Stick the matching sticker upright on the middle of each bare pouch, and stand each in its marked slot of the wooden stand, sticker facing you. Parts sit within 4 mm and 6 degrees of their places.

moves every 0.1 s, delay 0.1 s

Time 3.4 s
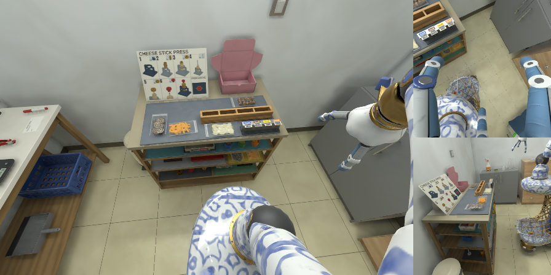C555 R593586312533590530559505419142t500418647i571541647m429541647e524536228

hold
B503500499
B510500496
B520501493
B530501490
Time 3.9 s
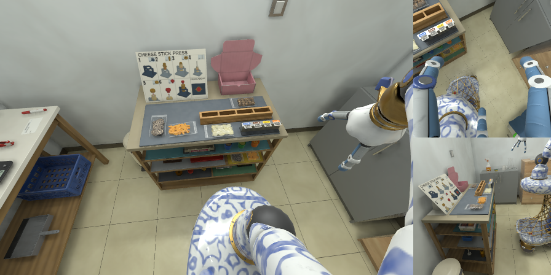C555 R593586312533590530559505419142t500418647i571541647m429541647e523536228

B539501487
B544501485
B546501484
B545501484
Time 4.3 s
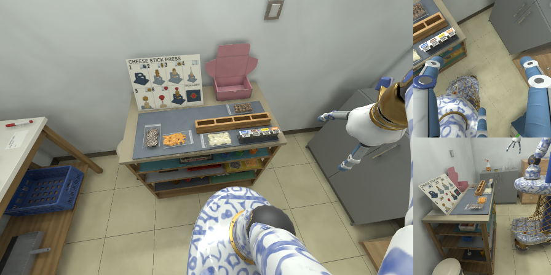C555 R593586312533590530559505419142t500418647i571541647m429541647e524536227

B543501485
B539502486
B531501489
B521501493
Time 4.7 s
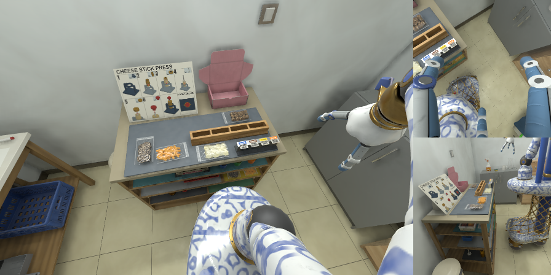C555 R593586312533590529559505419142t500418647i571541647m429541647e524536227

B510500497
hold
hold
hold
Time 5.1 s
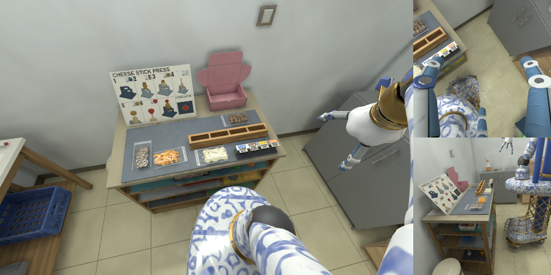C555 R593586312533590530559505419142t500418647i571541647m429541647e524536228

hold
hold
hold
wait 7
R497503506t500504500i497498500m503498500
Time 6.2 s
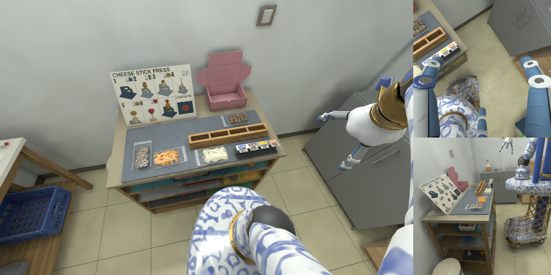C555 R593586312533590530559505419142t500418647i571541647m429541647e524536228

R495505511t500509500i492495500m508495500
R496504509t500512500i490494500m510494500
R498501504t500510500i491495500m509495500
Rt500508500i491495500m509495500
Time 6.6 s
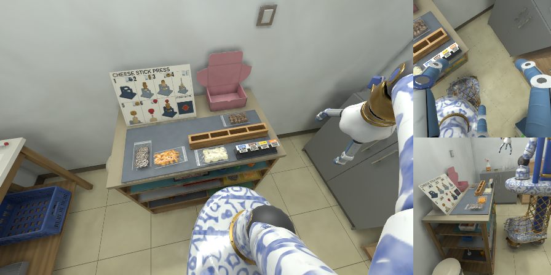C555 R592588315533590529559505419124t500430647i561535647m439535647e524536229

R500500500t500506500i491495500m509495500
Rt500505500i491495500m509495500
R498502504499497500500t500506500i491495500m509495500
R492508515496488499500t500507500i491495500m509495500
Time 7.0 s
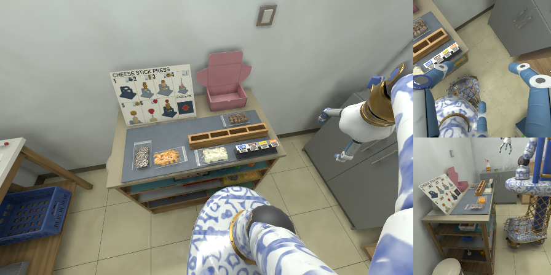C555 R591588315533590530560505420104t500437647i550529647m450529647e524535230

R483516531491476498500t500507500i490495500m510495500e513491519
R471526545488463498500t500508500i490495500m510495500e518488530
R458535554486453498500t500508500i490494496m510494496e521487539
R448542555485446498500t500508499i490494491m510494491e521489546
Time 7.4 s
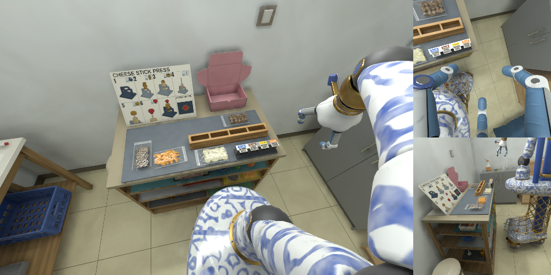C555 R579598332521594528590492458080t500447647i539523646m461523646e531531241

R439547550485443498500t500508500i490494488m510494488e518491551
R436548542488444499500t500510496i496498494m504498494
R438545531490450501500t500511492i497498494m503498494
R448537520493459502500t500512489i498499497m502499497
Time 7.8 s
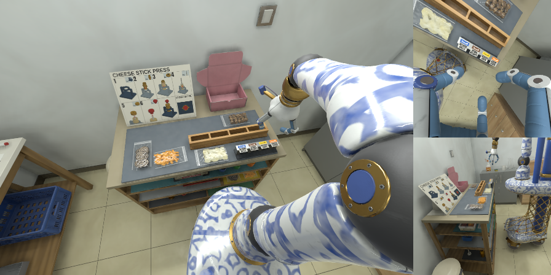C555 R554618349505598518593489534058t500459643i530518636m470518636e537529262

R463526512495471502500t500510493i497498498m503498498
R480514505498484501500t500509499i490494494m510494494
R493504502t500498501i500500499m500500499
Rt500499497
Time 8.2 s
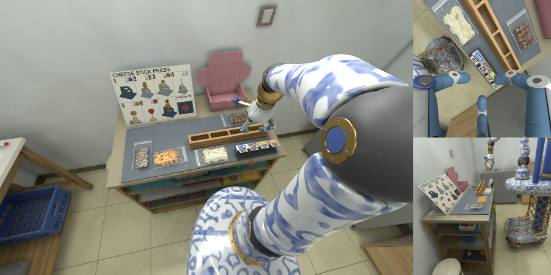C555 R544625352499599514581492559042t500469637i524514632m476514632e538529269

hold
hold
R500501500
R500506500t500500499e500507500
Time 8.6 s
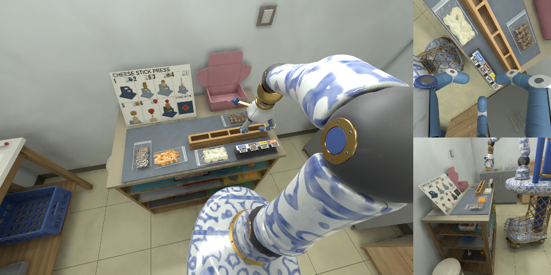C555 R544625353499599515581492558049t500467634i528516633m472516633e537529269

R500514500e500515500
R500521500e500521500
R500526500e500522502
R500526500e500522502
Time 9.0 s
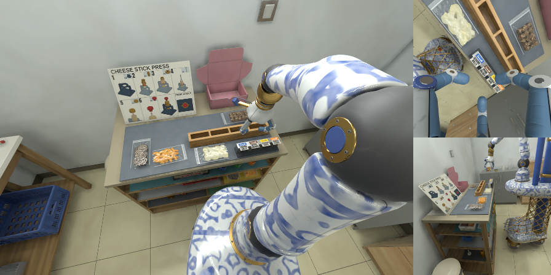C555 R543626353499599515581492558049t500467633i528516633m472516633e538528269

R500524500e500522501
R500521499e500522499
R500521499e500522499
R500521500e500522500
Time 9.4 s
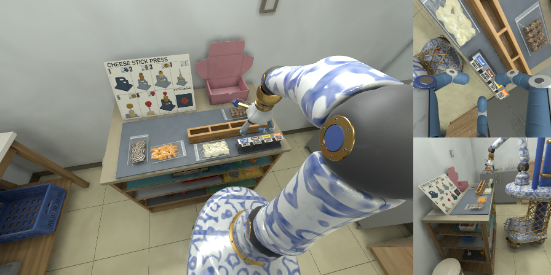C555 R543627352499599515581492558049t500467633i528516633m472516633e538529270

R500521500e500522500
R500520500e500522500
R500517500e500521498
R500511500e500517498
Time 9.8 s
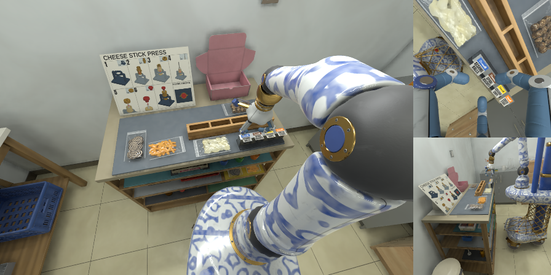C555 R543626352499599515581492558049t500467633i528516633m472516633e538529269

hold
hold
hold
hold
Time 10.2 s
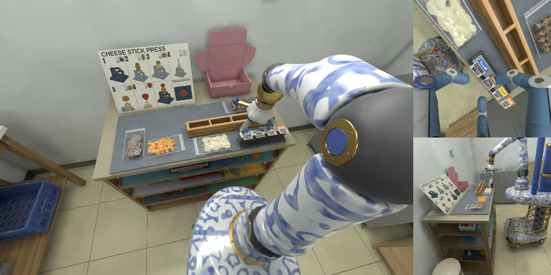C555 R543625352499599515581492558049t500467633i528516633m472516633e537529269

hold
R500507501
R499514501
R499518502
R499519501
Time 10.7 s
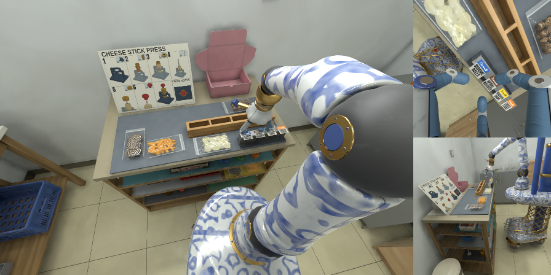C555 R543629353499599515581492558049t500467633i528516633m472516633e538529271

R499519501
R499519501500499501500
R499517501
R499514501
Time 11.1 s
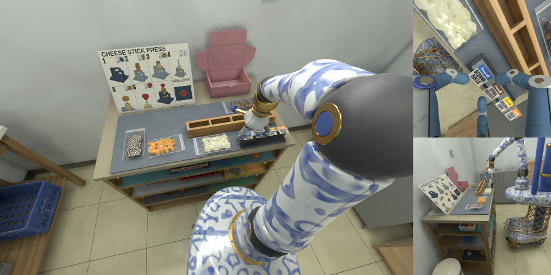C555 R543637353498599514580493559049t500467633i528516633m472516633e538530276

R499511501
R500509500
R500506500
R500504500
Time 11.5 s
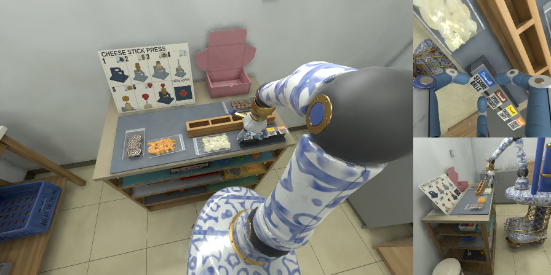C555 R543641354498599514580493559049t500467633i528516633m472516633e538530279

hold
hold
hold
Rt500505500i495497500m504497500
hold
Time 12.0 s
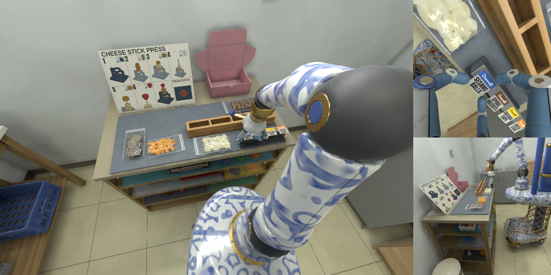C555 R543642354498599515580493559048t500468633i528516633m472516633e538531279

Ri496498500
Ri498499500m503499500
Rt500503499i498499499m502499499
Rt500504498i497498498m503498498
Rt500504499
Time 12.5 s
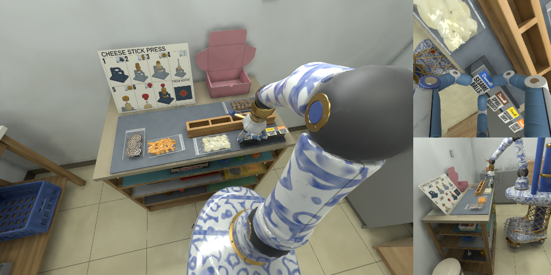C555 R543642354498599515580493559039t500472633i523513632m476514633e538531279

hold
Rm502498499
R500495501500499499500
R500486503500497499500
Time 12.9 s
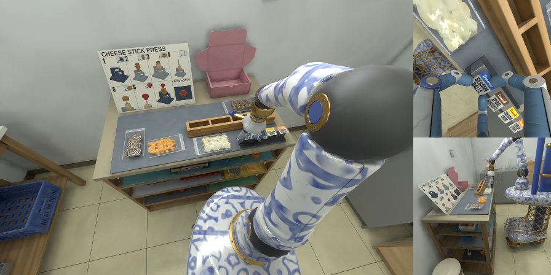C555 R543642354498599515580493559036t500474633i521512631m476515632e538531279

R500478512503491498500
R500474524507484496500t500501499i500500501
R499476536511477493500i501500501m501498500
R498483542515472490500
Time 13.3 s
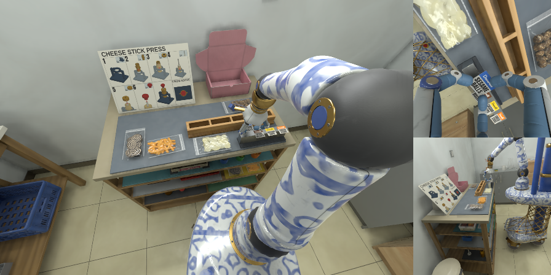C555 R542632363500597523565483574036t500474633i521512632m476515632e538530278

R499490546515469488500
R499494547512467487500i501501500
R499498548508466486500
R500500548504466485500
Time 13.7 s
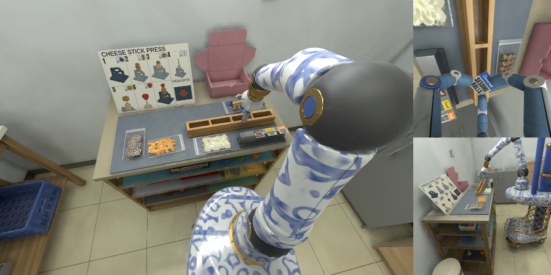C555 R542629383502592539521461590037t500474633i522513632m476515633e538532286

R500502548499465486500m500499500
R500506549492466487500t500501500
R499510547485469490500
R499515545479471493500m501499499
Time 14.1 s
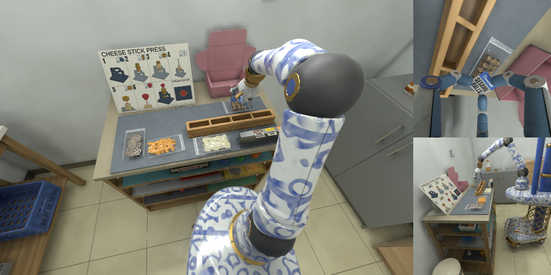C555 R542631402501595530470472591037t500474633i522513632m476515633e542542307

R500520538478475497500
R500526531480479499500
R499527520486484500500
R499524510492490500500t500501499i499500500m501498499
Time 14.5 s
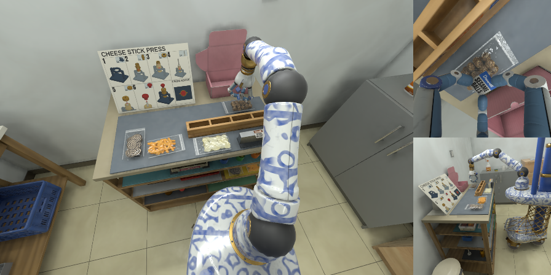C555 R542641414497600502442497582037t500474633i522513632m476515633e544568331

R500515503498495500500
R500507501i499499500m502498499
hold
hold
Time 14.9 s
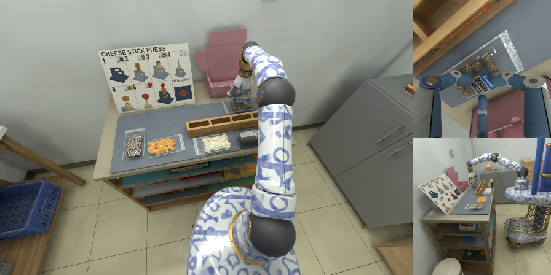C555 R542645415497600500438499579037t500474633i521512632m476515632e544572334

hold
Rm501498499
R499502499i501501501m501499500
R498508497t500501500
R498511495m500499500
R498510496
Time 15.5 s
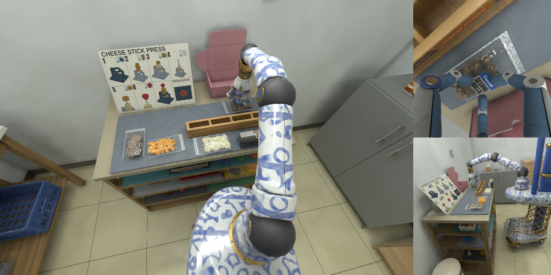C555 R541647414497600500439499579037t500474633i522513632m476515633e544571334

R499508498
R499508499
R500507499
R500504499
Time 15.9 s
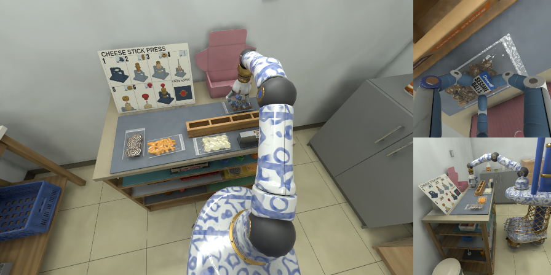C555 R541651413497600500439499579037t500474633i522513633m476515633e544571333

R500502500
Ri501500500
hold
R500501500
hold
Ri501501500m500499500
Rt500497500i503502501m498501501
Rt500494502i506504503m495502503
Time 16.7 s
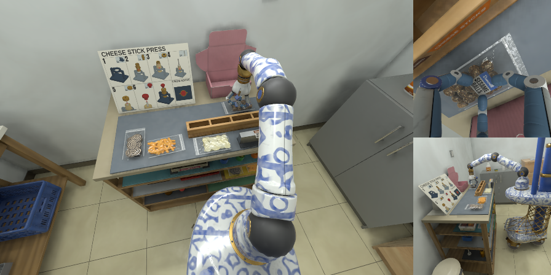C555 R541652413498600500439499579038t500474633i523513633m476515633e544571334

Rt500492503i506504503m494503503
Rt500492503i505503502m494503503
Rt500494502i504502502m494503503
Rt500496501i504502501m495502502
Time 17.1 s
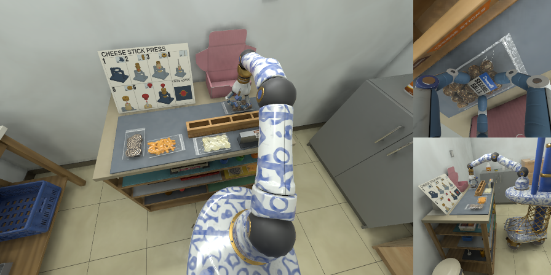C555 R541652413497600500439499579049t500467635i528516635m473516635e544571334

hold
Rm497501501
R500500500t500500499
R500499500m499500500
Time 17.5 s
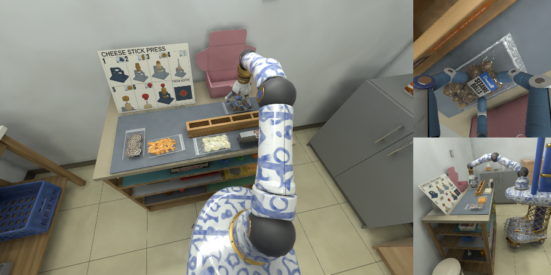C555 R541652413497600500439499579057t500464635i531518636m468518636e544571334

R500498500t500501499
R502495500500499498500t500501500i499500500
R506491501500495495500t500501501i499499500m501500500
R510489502501494491500m502499499
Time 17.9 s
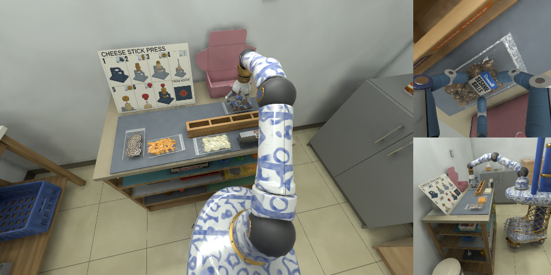C555 R542650413501600500436500577056t500465635i531518636m468518636e543570333

R513492503502496487500i499499500
R513496503503499487500
R511499503503500490500
R508501502502500493500
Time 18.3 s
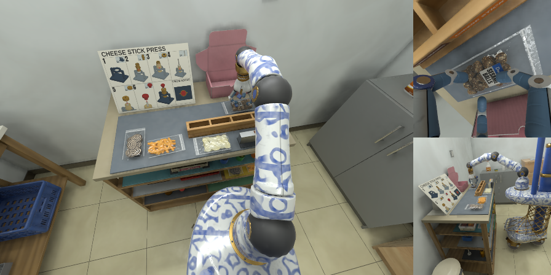C555 R547648414515599503435508575054t500465636i530517636m470517635e540569333

R505504501
R502505500
hold
R501499500
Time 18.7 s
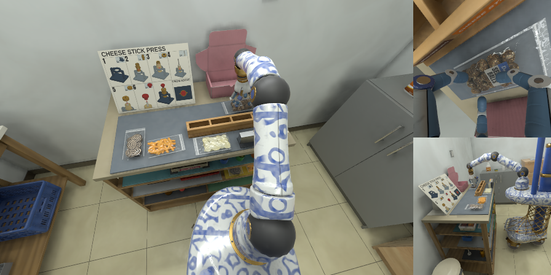C555 R549649415520598504435510575054t500465636i530517635m470517635e539569333

R500495500
R500490500
R500485500
R500487500
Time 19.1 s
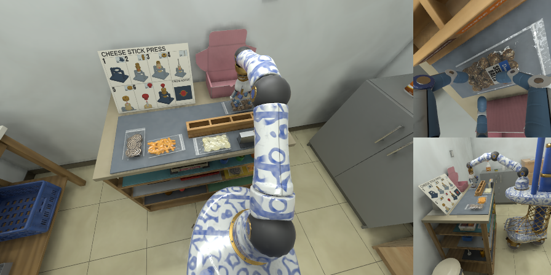C555 R549647415520598504435510575054t500465636i530517636m470517635e539568332

R500493500
hold
hold
hold
R501489497501499500500t500502499i499500500m501500500
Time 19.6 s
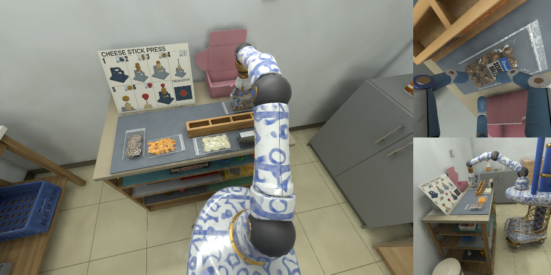C555 R549644415520598504435510575054t500465636i530517636m470517635e539567332

R504478493503497502500t500503500i496498499m504498499
R512472482510493505500t500501499i498499498m502499498
R519473471517489507500t500501500i499499499m502499499
R526476457521485505500t500499500i501501500m499500500
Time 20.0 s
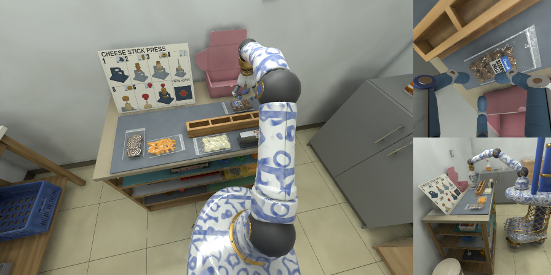C555 R551637412516598511431503572049t500467635i528516635m472516635e542558324

R530483448521483501500i500500499m501500500
R533491442513481496500t500501500i498499499m502499499
R534497442501482492500t500501498i501500500m499501500
R535501445489482493500i501500499m499500499
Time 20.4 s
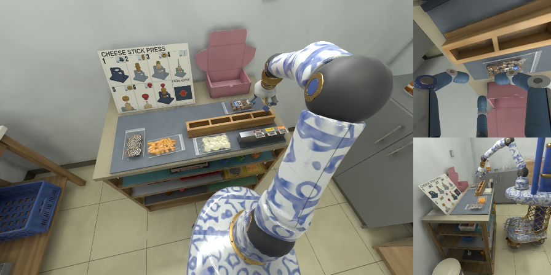C555 R563629393509591541416485552049t500467635i528516634m473516634e548536295

R536503445481482497500
R534506450479485503500
R529509456481488507500
R522513468487491507500
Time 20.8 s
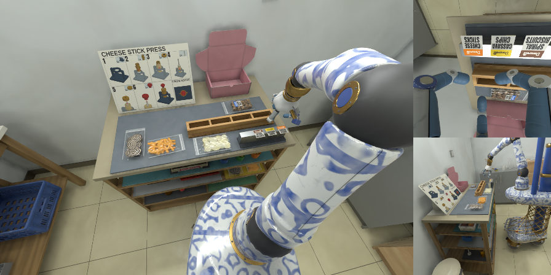C555 R578630368504597523405497530049t500468633i528516633m472516633e553534284

R514515480493495505500
R506511490
R502505496499499501500
hold
